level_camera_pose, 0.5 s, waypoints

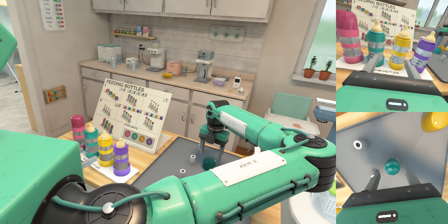R 213 508 695, 0 100 0, 83 0 -56, 70. L -294 510 649, 55 10 83, 83 1 -55, 77. Base. Camera 585, 3 42 91, 100 -6 0
R553627424500600500583500444070 L427627412555510583583501445077 B500500500

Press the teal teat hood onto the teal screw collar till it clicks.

R554631424
